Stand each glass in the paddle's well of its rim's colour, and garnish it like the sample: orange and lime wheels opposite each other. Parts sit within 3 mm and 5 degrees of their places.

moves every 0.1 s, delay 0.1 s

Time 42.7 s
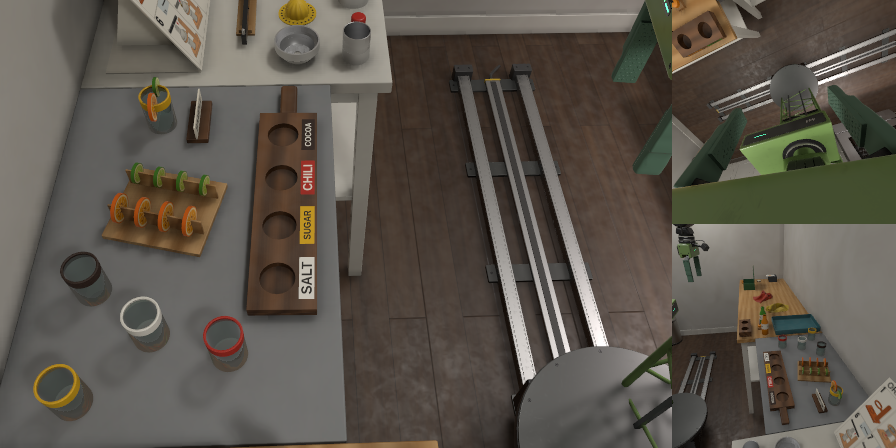C556 R566607351500600500511500599104e639454342

hold
B500495497
B500484491
B500469482
B500457475
B501451472
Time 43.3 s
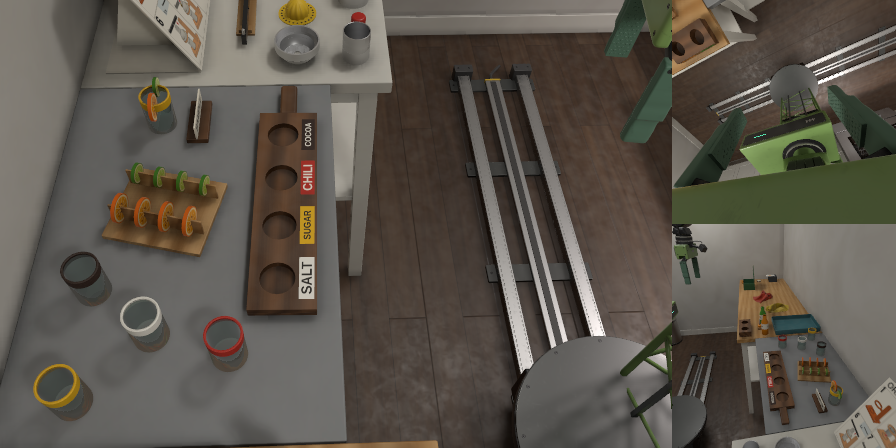C556 R567607364500600500515500599104e639454350

B503450472
B504456474
B503467480
B502482489
hold
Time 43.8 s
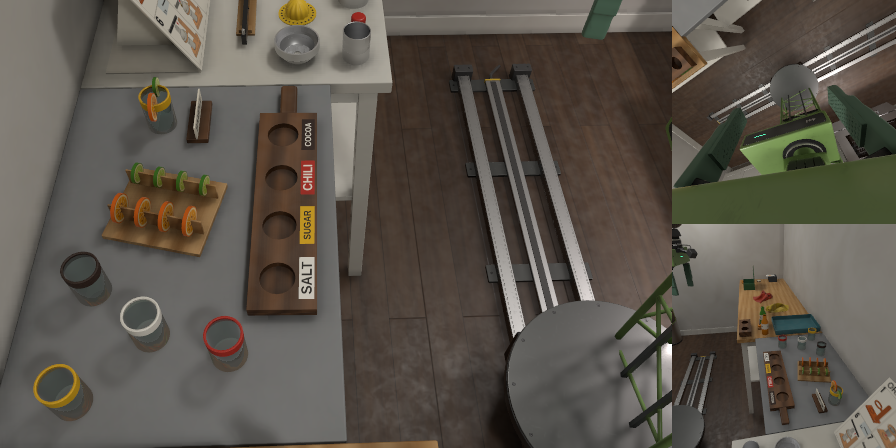C556 R568607397500600500524500597104e639454377

hold
hold
hold
hold
hold
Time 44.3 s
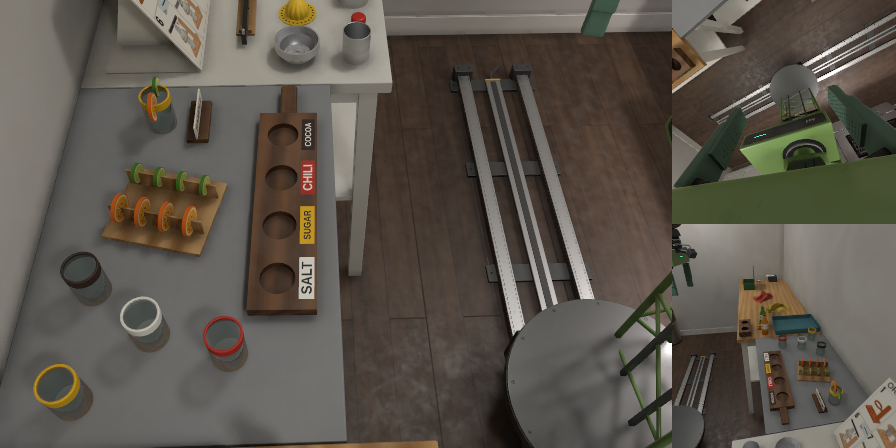C556 R568607397500600500524500597104e639454378

hold
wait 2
R489503495500500500472
R476507489
R463511483
R457513480
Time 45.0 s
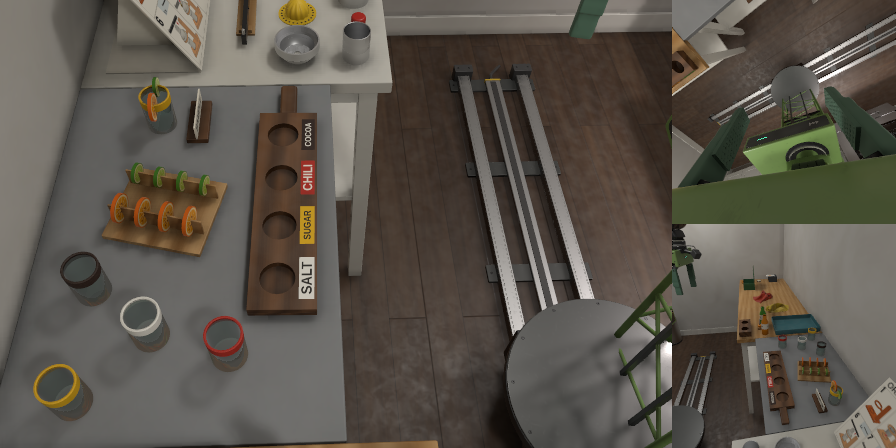C556 R563608395501600500524500597090e633455379

R454514478
R452515478
R453516478
R453516478
R453517478
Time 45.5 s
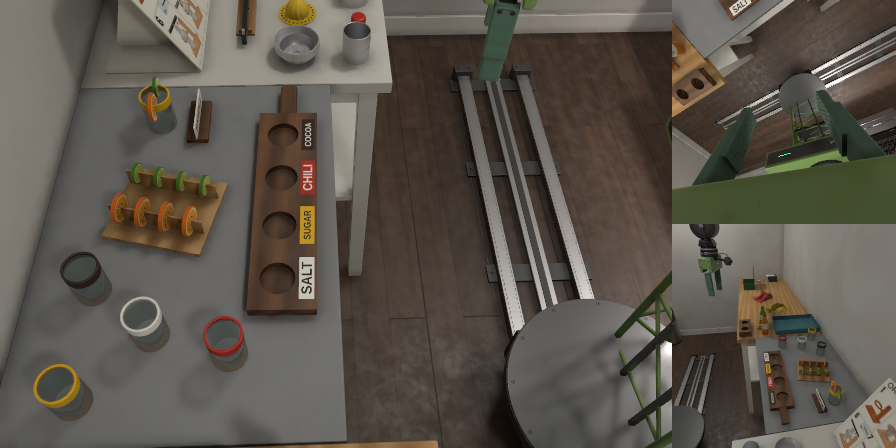C556 R537616384501600500524499597076e605460379

R453517478
R453517478
R454517479
R454518479
R454519479
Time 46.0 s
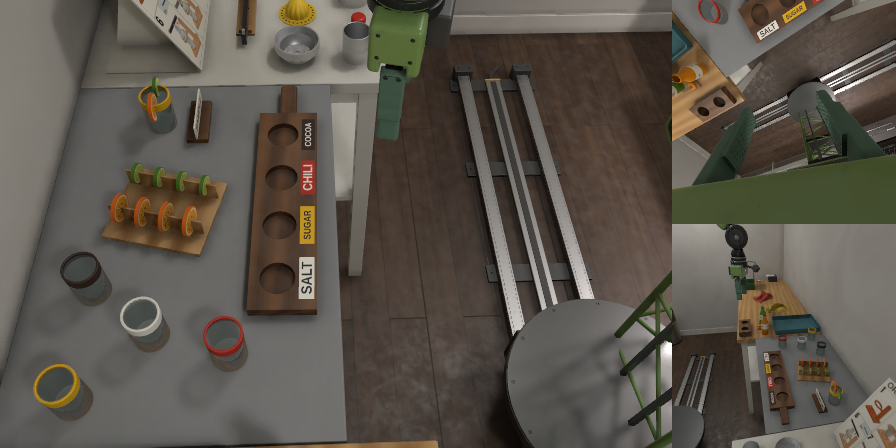C556 R511625372501600500524499597076e578469374

R454520478
R454520479
R455520479
R455521479
R455522479
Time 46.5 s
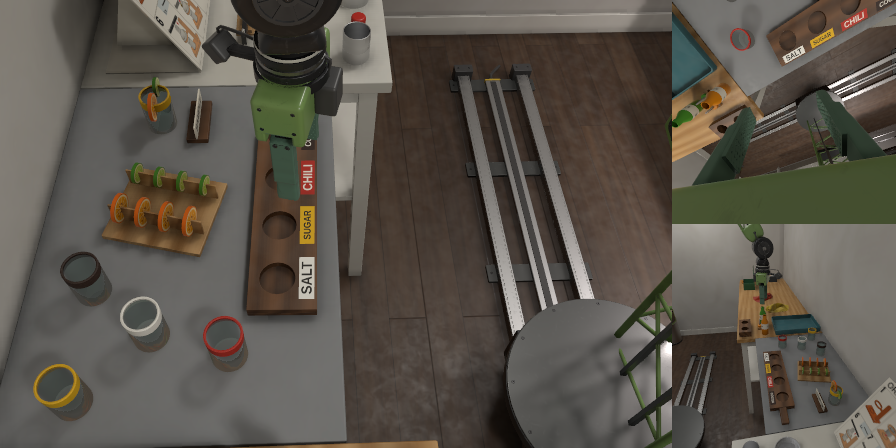C556 R485636361501600500524500597076e555482367

R455522480
R456523480
R457524480
R456525479
R457525480
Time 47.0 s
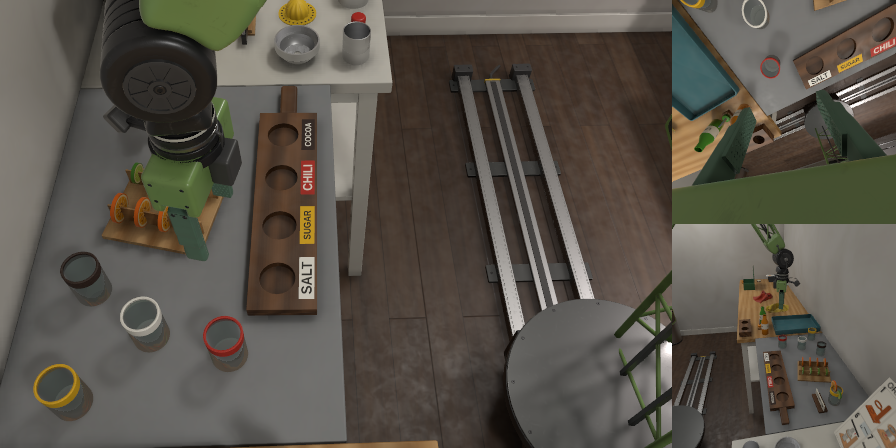C556 R460649350501600500524500597076e534498360

R458527481
R458528481
R459529481
R460530481
R461532482
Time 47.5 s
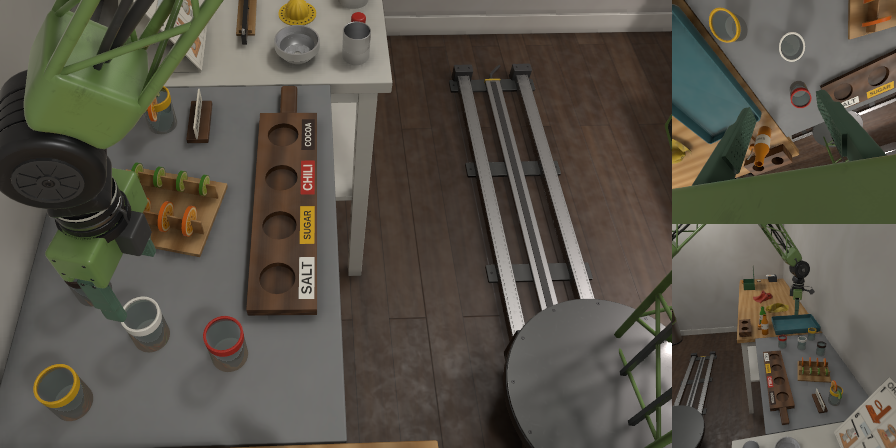C556 R436664340501600500524500597076e516519353

R461534483
R463536484
R465538484
R468541485
R472542487
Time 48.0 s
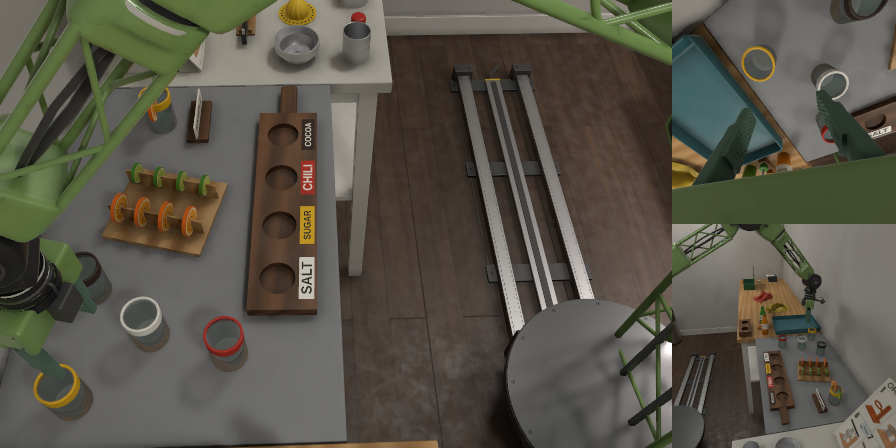C556 R415684331501600500524500597076e500544347

R480537491
R487528494
R494514497
R498505499500500501500
hold
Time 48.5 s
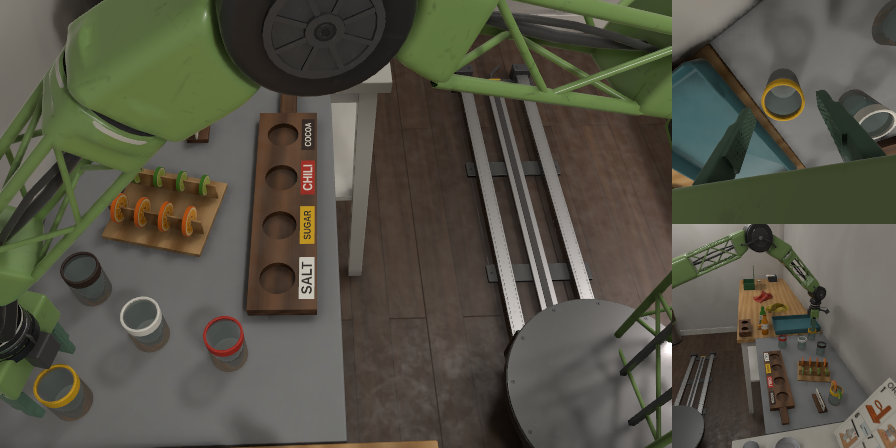C556 R405701327501600500524500597076e491563344

hold
R500511500
R501522500
R500525500
R500520500
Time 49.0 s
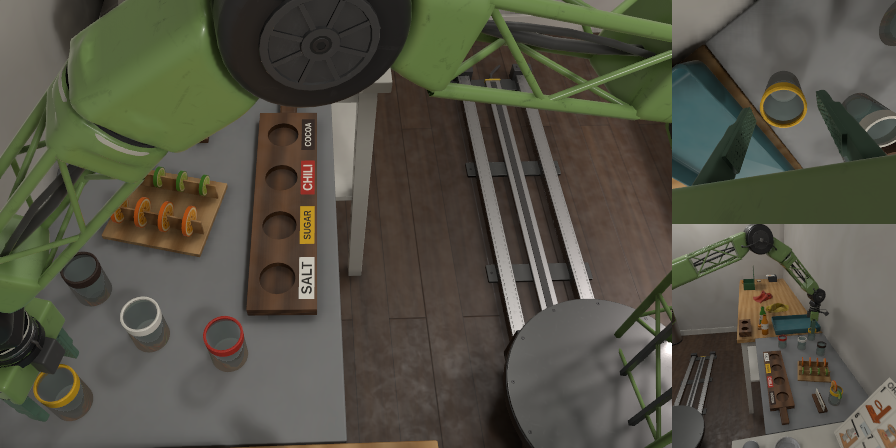C556 R405706327500600500524500597076e490566344

R500514500
R500509500
hold
R500501500
R500501500500500500470
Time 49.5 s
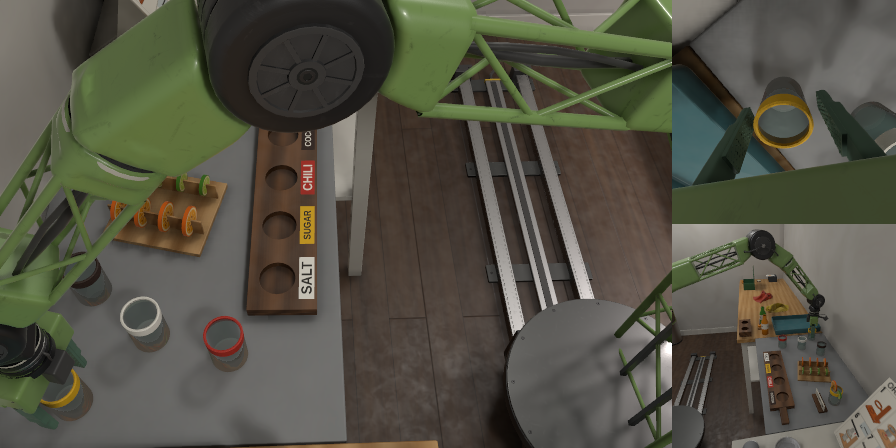C556 R405712327500600500524500597076e488571343

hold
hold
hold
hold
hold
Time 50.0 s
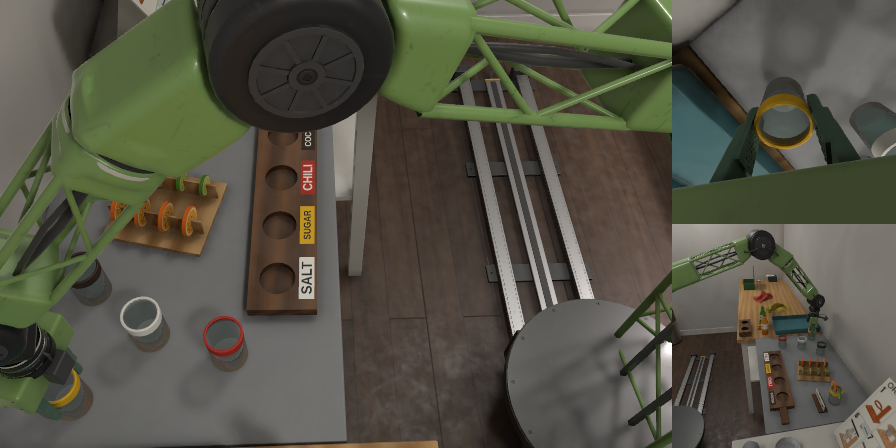C556 R405713327500600500524500597054e488571343

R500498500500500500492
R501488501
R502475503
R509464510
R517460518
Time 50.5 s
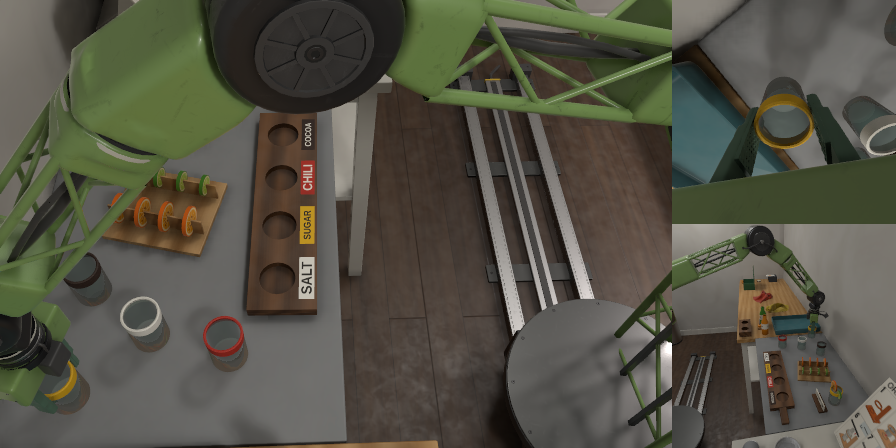C556 R406705328500600500524500597054e490567344

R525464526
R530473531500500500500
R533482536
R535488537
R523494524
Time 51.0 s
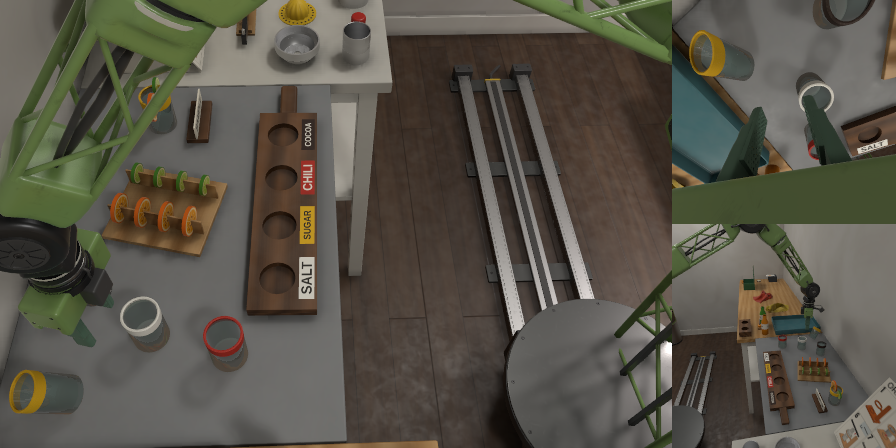C556 R422690344499600500524500597046e499543353

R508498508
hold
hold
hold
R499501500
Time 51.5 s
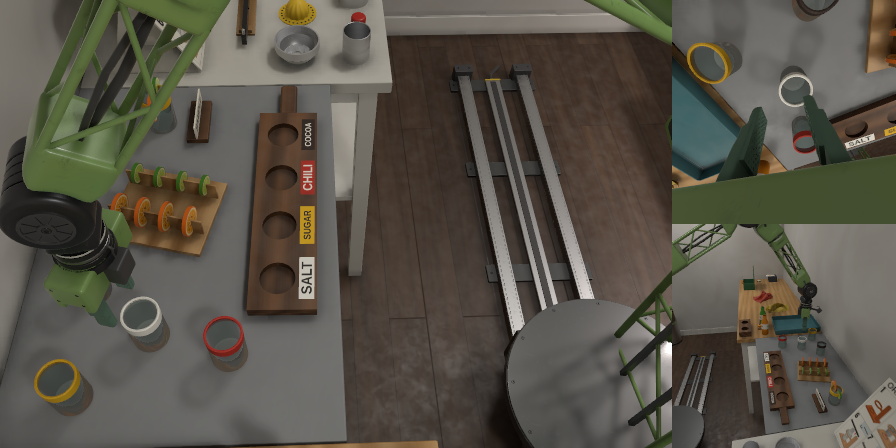C556 R426689348499600500524500597046e502538357

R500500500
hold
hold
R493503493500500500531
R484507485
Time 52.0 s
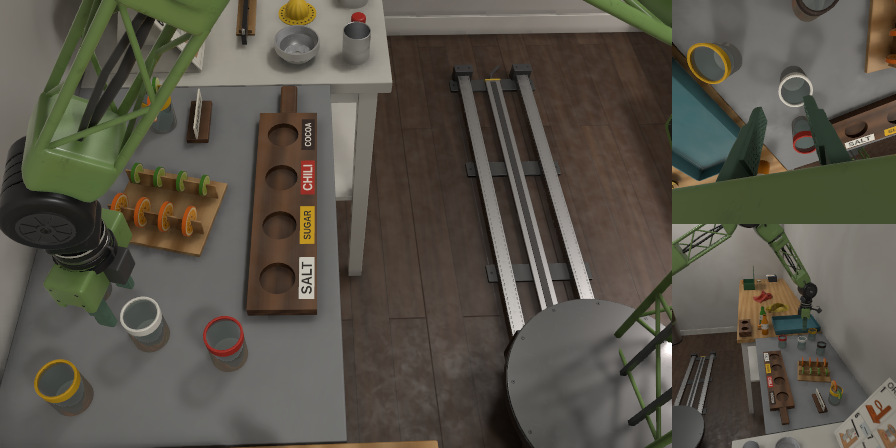C556 R426689347500600500524500597046e502538357

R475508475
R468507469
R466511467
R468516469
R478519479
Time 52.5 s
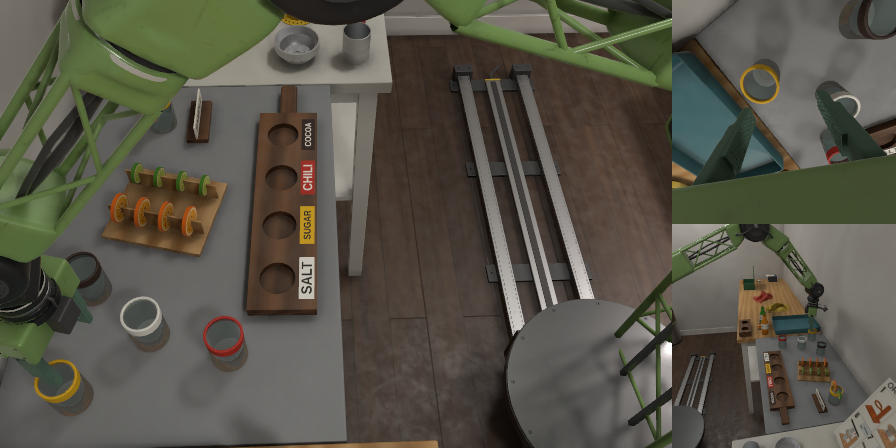C556 R410694333500600500524500597077e495552349

R489520489
R495513495
hold
hold
hold
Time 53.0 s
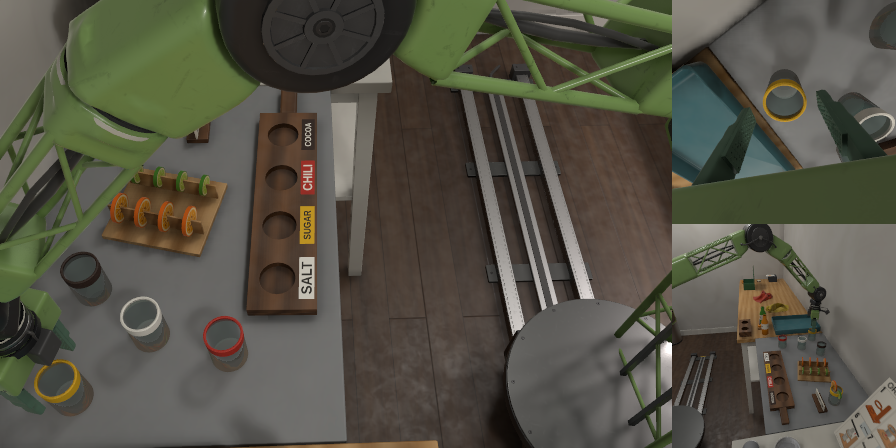C556 R405701328500600500524500597077e491562345

R500512501
R501523501
R500526501
R500520500
R500514500
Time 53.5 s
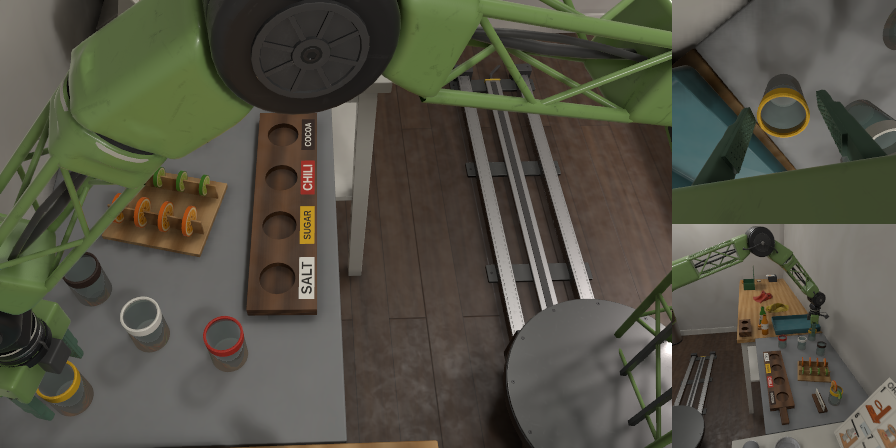C556 R405709328500600500524500597077e489567345

R500508500
R500503500
hold
R500501500500500499470
hold
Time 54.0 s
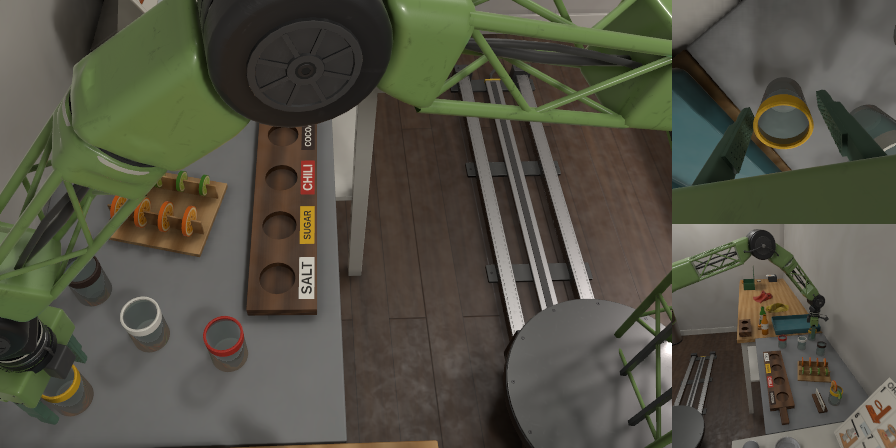C556 R405713328500600500524500597077e488571344

R500500500
hold
hold
hold
R500498500
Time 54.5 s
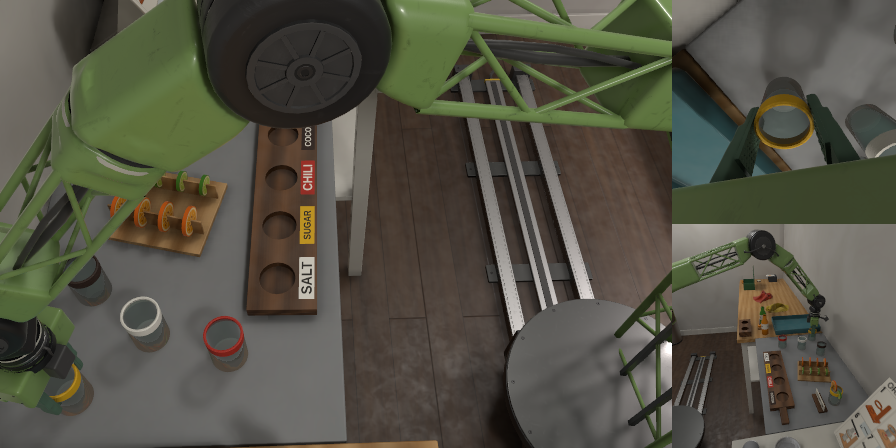C556 R405713328500600500524500597053e488571344

R500488500500500500492
R502475502
R508463509
R516458516
R524463524
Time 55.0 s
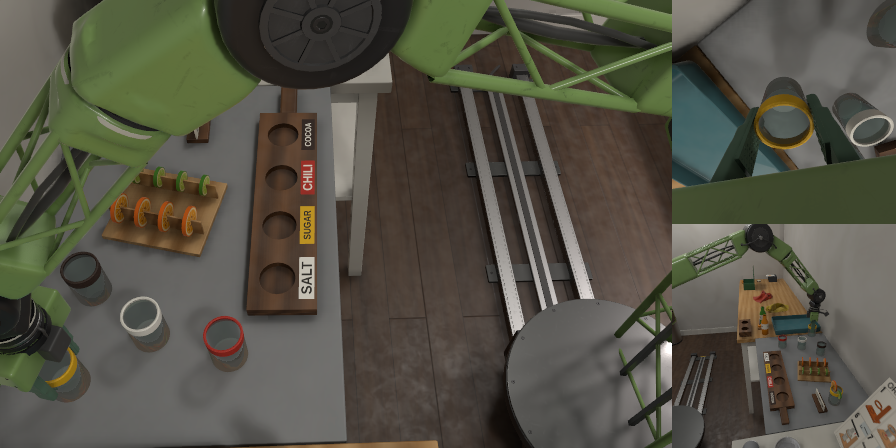C556 R408701331500600500524500597053e491563346

R530472531500500500500
R533481536
R535487537
R536492537
R536496537
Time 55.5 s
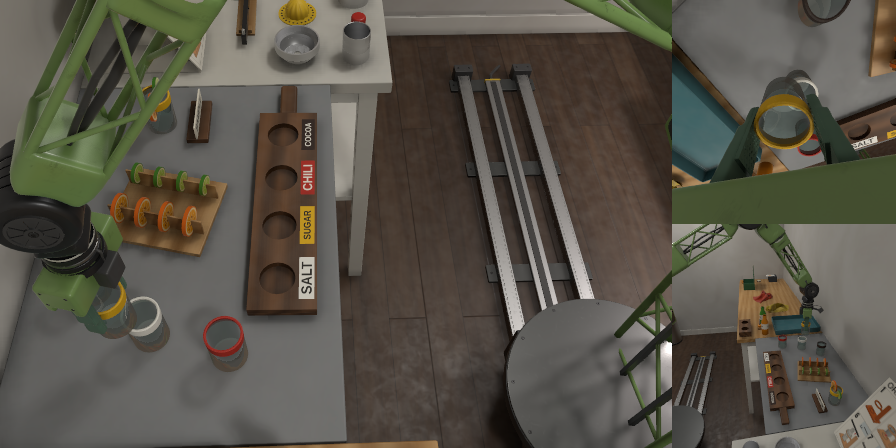C556 R426689348499600500524500597053e501540356

R536499538
R536502538
R536505538
R536506537
R536508537
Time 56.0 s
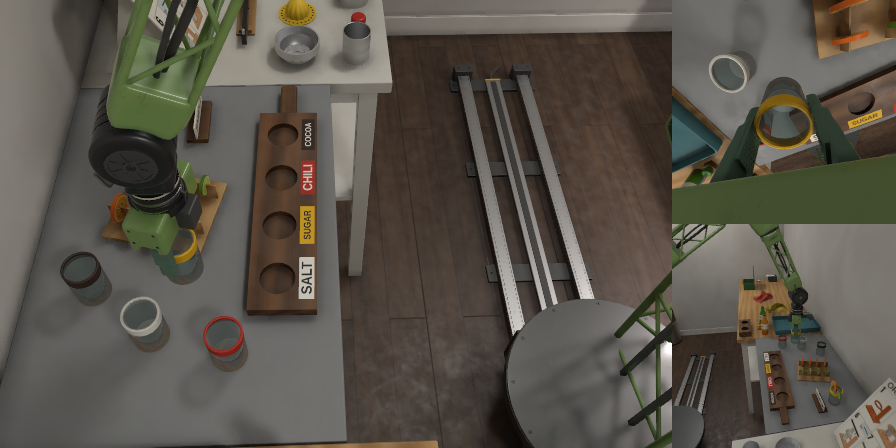C556 R446690369500600500524500597053e507529369

R536509537
R535511537
R535514536
R534518535
R531520533
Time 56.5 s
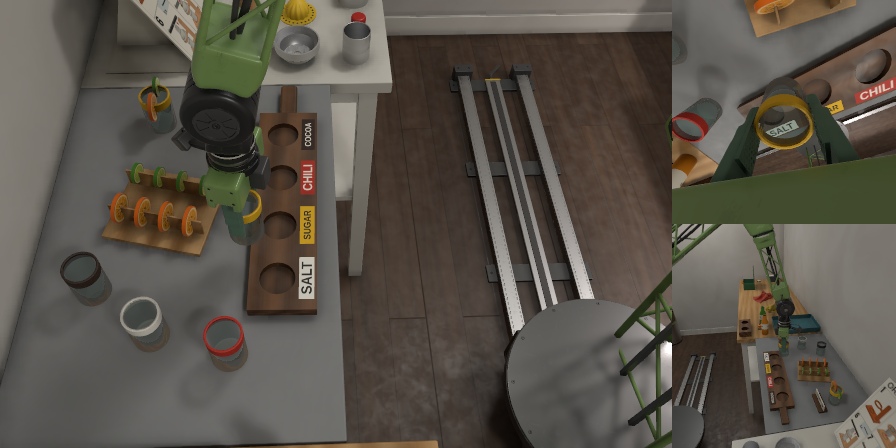C556 R467696388500600500524500597053e509525384

R524520525
R515518515
R507512507
hold
hold
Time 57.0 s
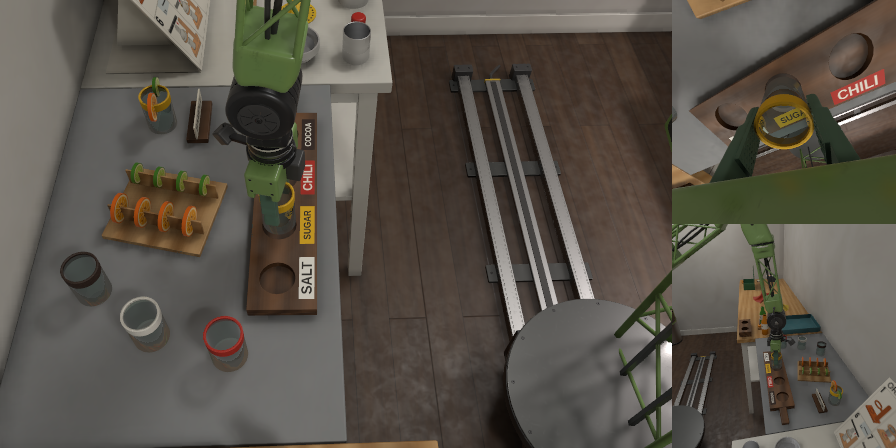C556 R476705398500600500524500597053e506530394

hold
R499504500
R499509499
R499511499
R500510500
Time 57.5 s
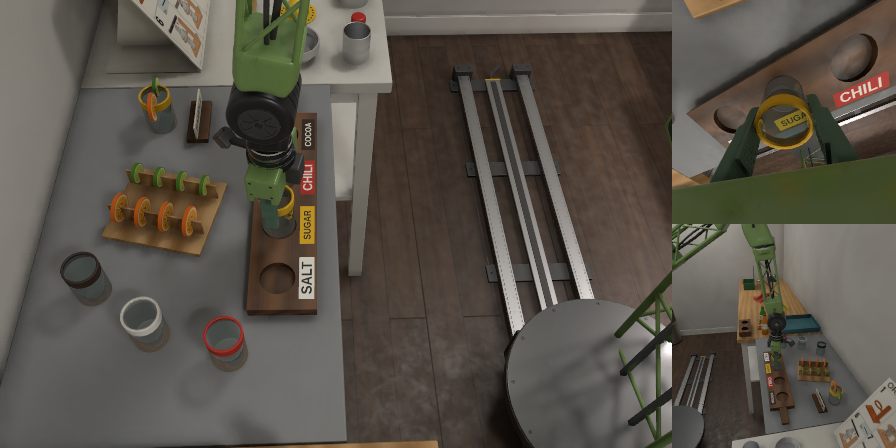C556 R476708398500600500524500597053e505532394

R501507500
R500505500
hold
hold
R500501500500500500523
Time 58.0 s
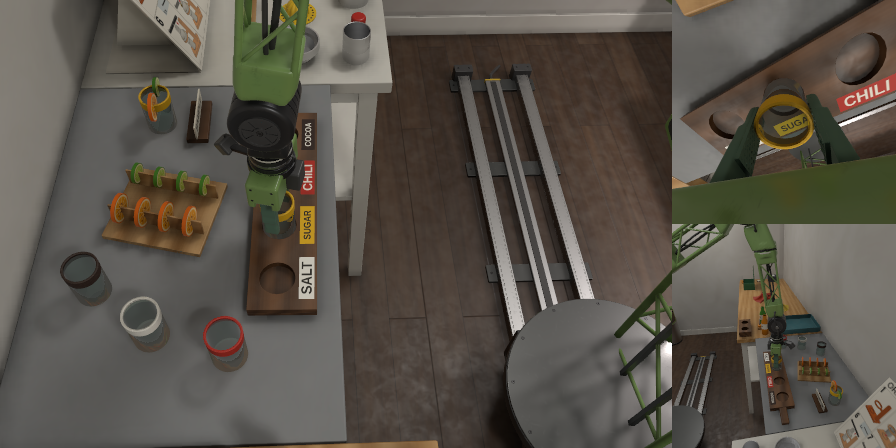C556 R476711398500600500524500597053e503535394

hold
hold
hold
R500497500
R500487500
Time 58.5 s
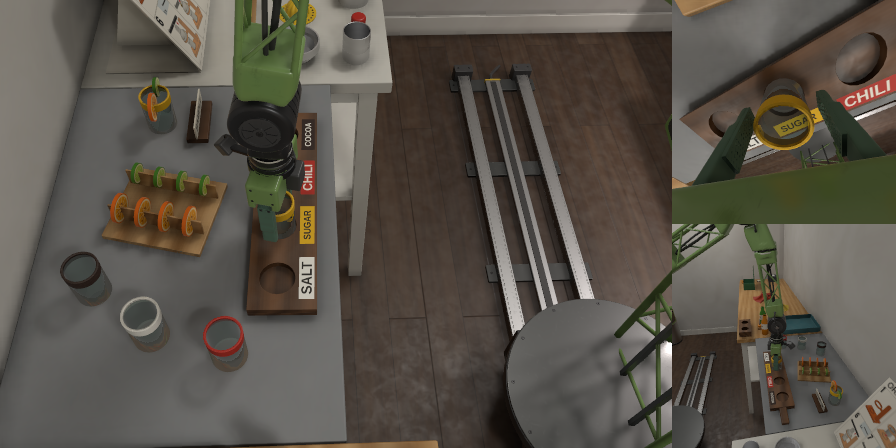C556 R476711398500600500524500597076e503535394

R499476499
R496469496
R491468490
R480474478
R469483468
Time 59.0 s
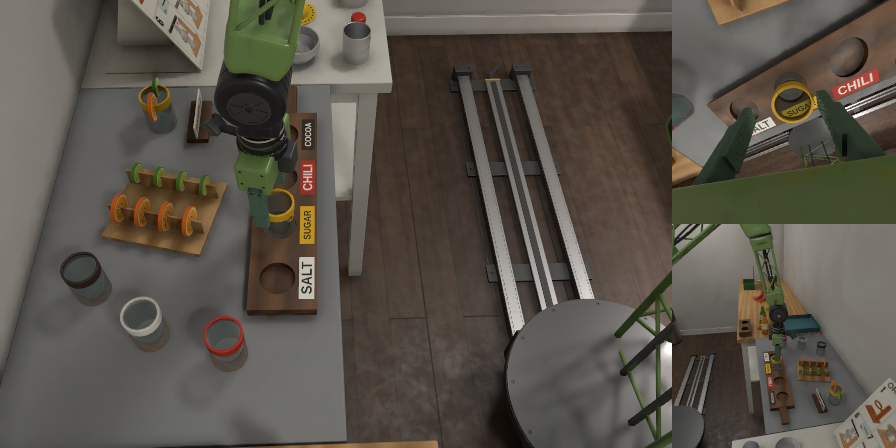C556 R473697394500600500524500597076e510525391

R464492463
R464496462
R463498462
R463501461
R463503461
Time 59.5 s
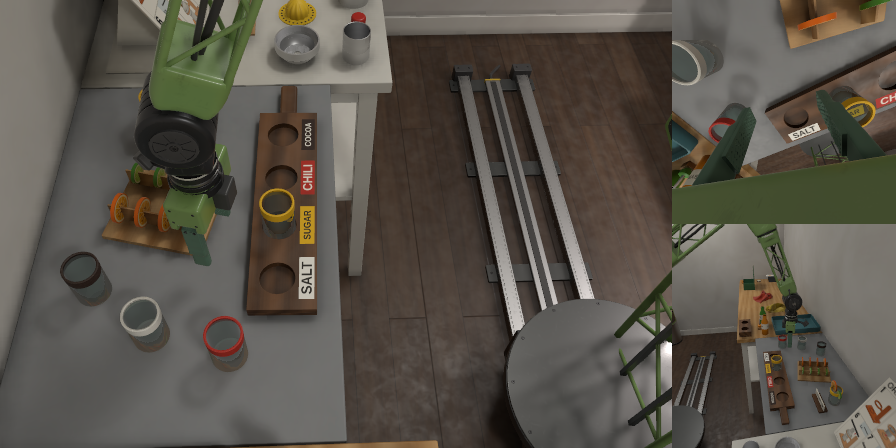C556 R452693374501600500524500597076e508527376

R464505462
R464508463
R466512464
R473515472
R483516482
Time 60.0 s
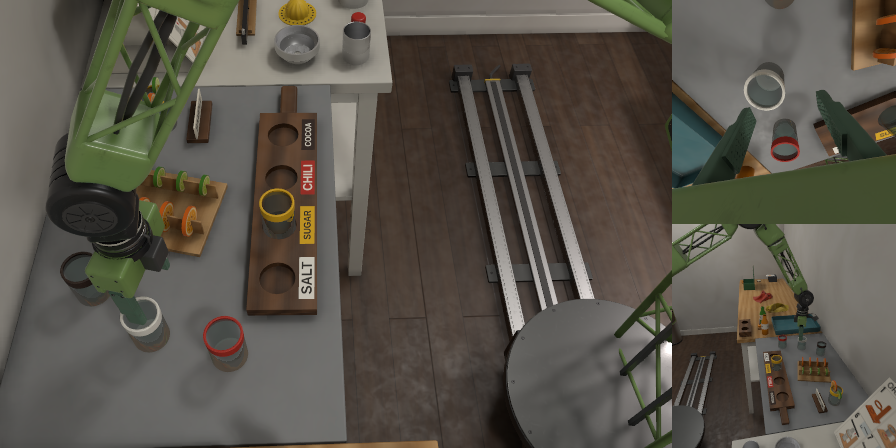C556 R432697354501600500524499597076e500539362

R492509492
R498503498
hold
hold
R500512500
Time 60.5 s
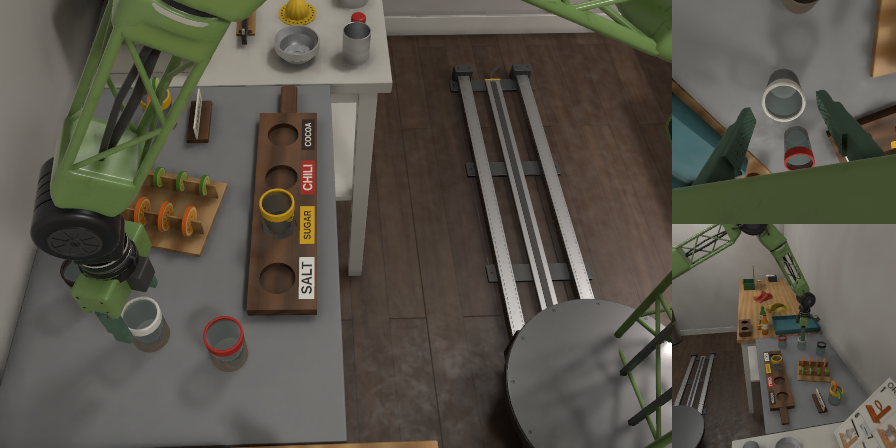C556 R429701351500600500524500597076e497545359

R500522500
R500525500
R500521500
R500514500
R500509500
